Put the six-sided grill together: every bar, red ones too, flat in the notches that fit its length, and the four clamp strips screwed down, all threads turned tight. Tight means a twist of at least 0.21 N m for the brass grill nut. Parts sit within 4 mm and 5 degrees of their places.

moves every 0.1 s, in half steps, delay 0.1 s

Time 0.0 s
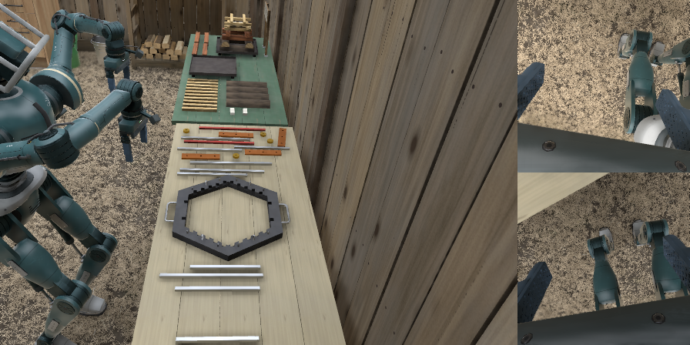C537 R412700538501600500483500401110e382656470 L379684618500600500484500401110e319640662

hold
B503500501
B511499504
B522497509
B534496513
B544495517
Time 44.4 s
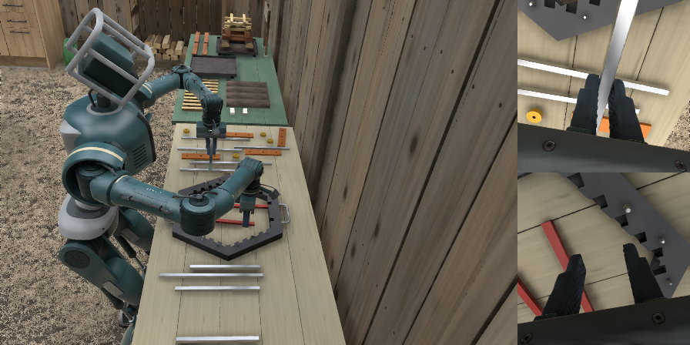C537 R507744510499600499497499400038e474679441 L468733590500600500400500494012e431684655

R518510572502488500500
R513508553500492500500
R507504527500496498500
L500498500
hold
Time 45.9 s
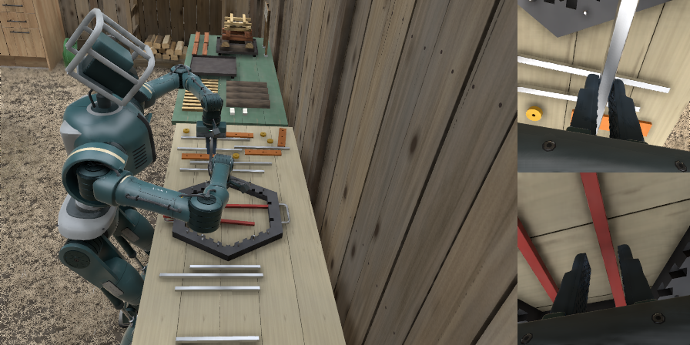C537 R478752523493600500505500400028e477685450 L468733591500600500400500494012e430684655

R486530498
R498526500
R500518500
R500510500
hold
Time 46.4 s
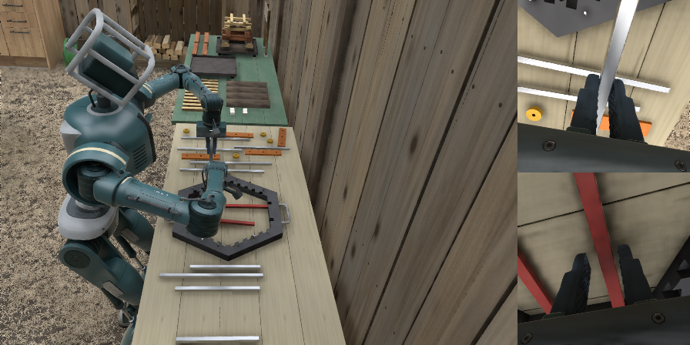C537 R474759523491600500505501400028e477689449 L468733591500600500400500494012e430684655

hold
hold
R502498500500500500472
hold
R500500500
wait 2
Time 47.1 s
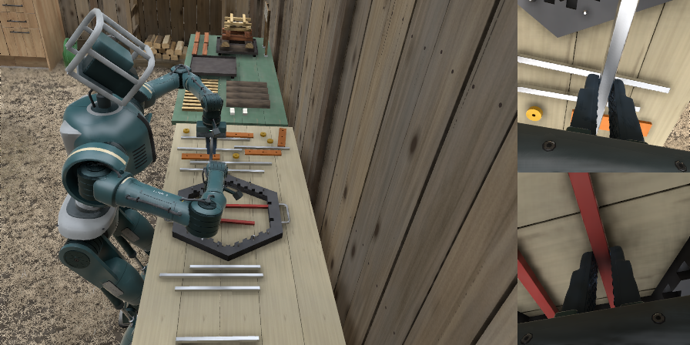C537 R474759523491600500505501400014e477689449 L468733591500600500400500494012e430684655

hold
R498486502
R498462502
R504430501
R508404501
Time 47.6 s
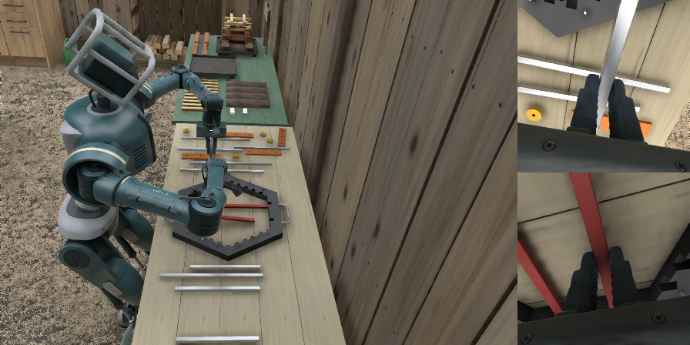C537 R474753523491600500505501400014e477687449 L468733591500600500400500494012e430684655

R527400502499500496500
R559420502501498492500
R572448504500498488500
R565476503500498488500
R543492503500498490500e501490508
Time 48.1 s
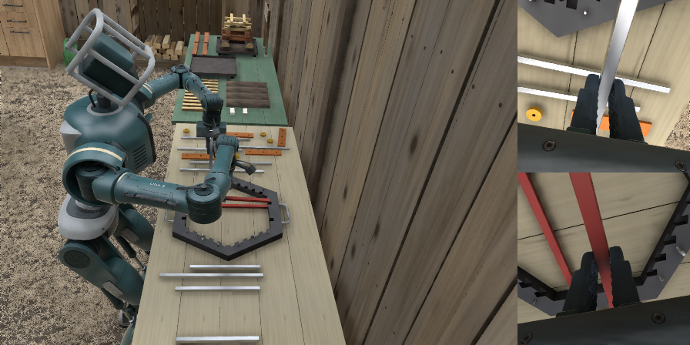C537 R487733524498600500506500400014e477676449 L468733591500600500400500494012e430684655

R518498501e501494504
Re500496502
R500498500
hold
R500516498 L500498500
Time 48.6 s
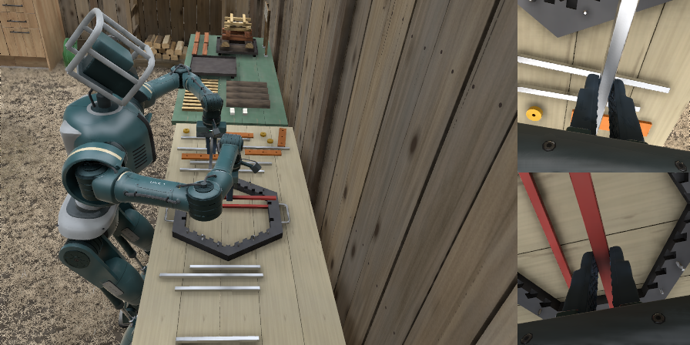C537 R491733524501600500507500400014e477675450 L468733591500600500400500494012e430683655

R498548498500498500500
R497576496500498498500
R498586498500502498500
R498576498
R500552498
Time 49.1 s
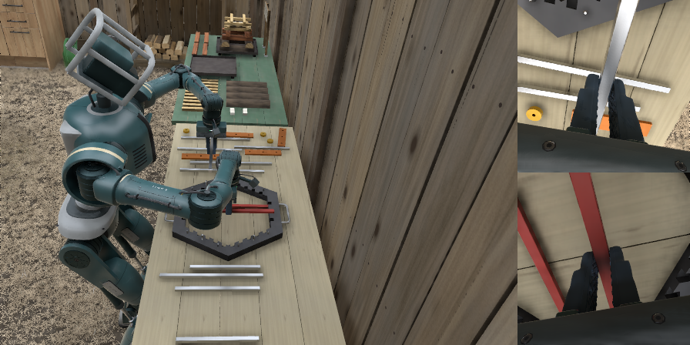C537 R490750524502600500506500400014e478682450 L468733591500600500400500494012e430683655

R500530500
R498518500
R498516500
R500520500
R500518500
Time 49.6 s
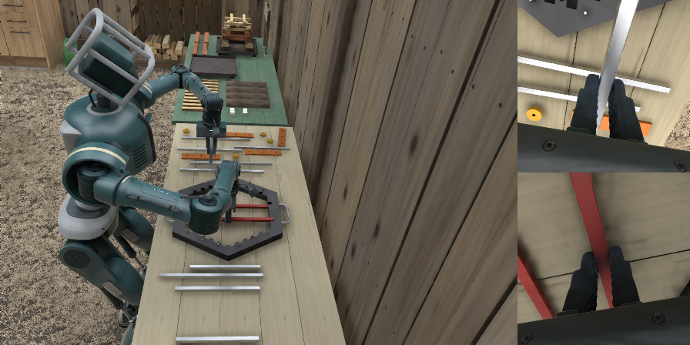C537 R490758524502600500506500400014e477687451 L468733591500600500400500494012e430683655

hold
hold
hold
hold
R500504500
R500512500500500500510
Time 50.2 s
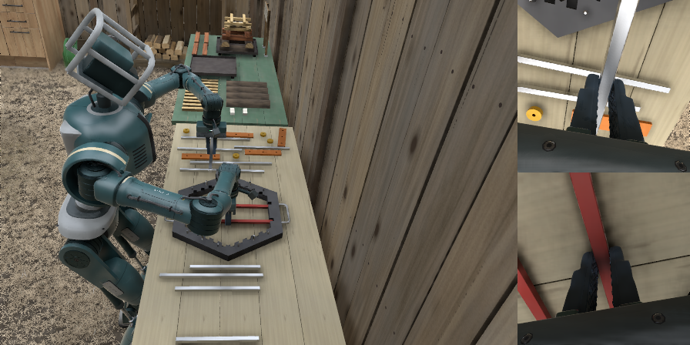C537 R490760524502600500507500400014e477689451 L468733591500600500400500494012e430683655

R498510500500500500508
hold
hold
R500496500
R500476500
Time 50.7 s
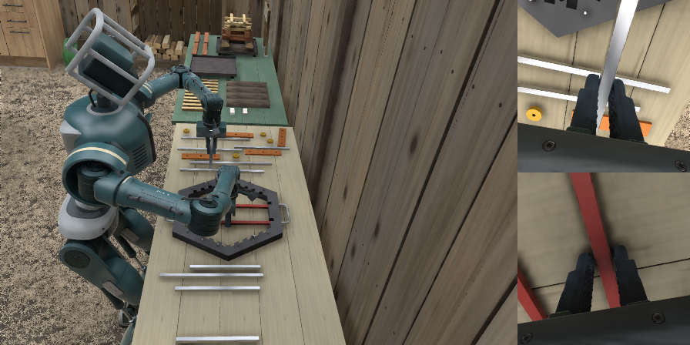C537 R490762524502600500506500400022e477690452 L468733591500600500400500494012e430683655

R500450498 L499498496
R501424492 L502498475
R501408482 L503498449
R499408462500504500500 L505498422
R496420444500510502500e478450443 L505500402
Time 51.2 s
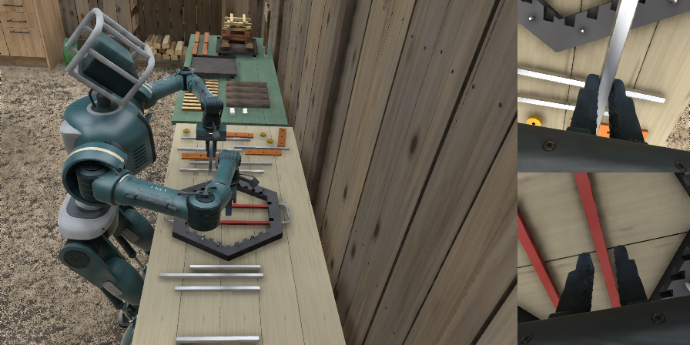C537 R490744521502600500506500400022e477682448 L469733583500600500400500494012e436684652

R495440426500514502500 L506500393e592502421
R495456412500516500500 L506498395e583496417
R494474404500516500500 L506498395498500500500
R493490398500518502500 L504500396
R495498397500518502500 L505500402
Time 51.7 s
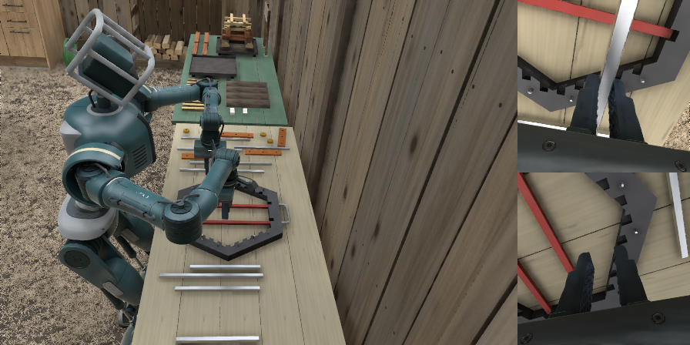C537 R489731498502600501492501400022e467673428 L471734554499600500400499494012e460685631

R495498397498518500500 L505498410
R495500399498518500500 L504498428
R493500398498518502500 L503498449
R493500398500516502500 L502498473
R495500399500516500500
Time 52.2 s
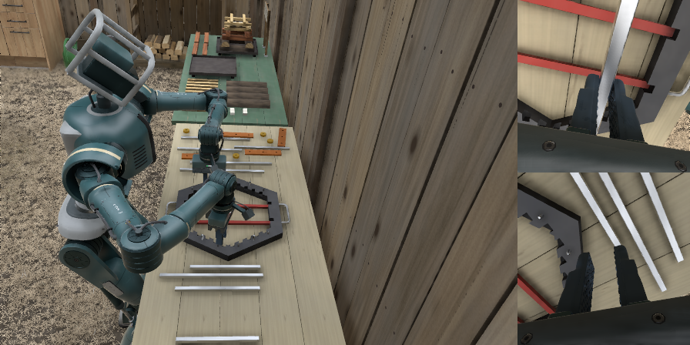C537 R487731469501600501475501403022e448676408 L472734534499600500400499494012e470686610

R495500399498518500500
R495500397498518500500
R495500397500518500500
R493500398500518500500
R494500404498516500500
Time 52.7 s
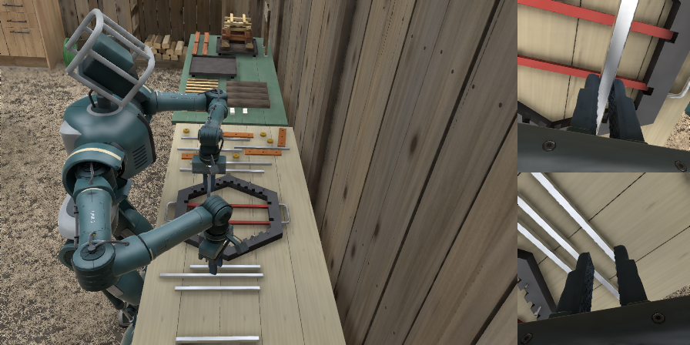C537 R486731441501600501459501409022e426679397 L472734534500600500400500494012e470686609

R495500414498514500500
R496500432500512502500
R497500450500510500500
R500500474
hold
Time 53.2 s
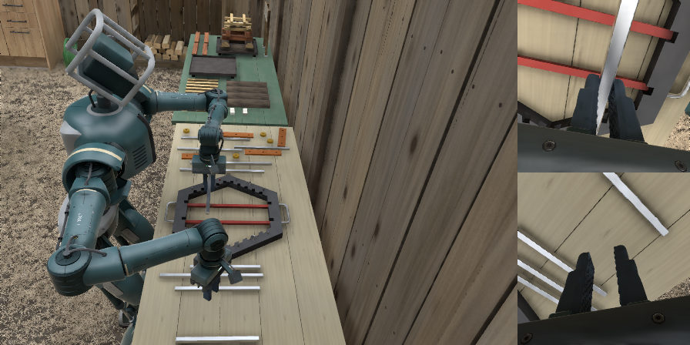C537 R485731421500600501449501414022e415680394 L472734534500600500400500494012e470686609

hold
hold
hold
L500532498504500501500
L498566498508500501500
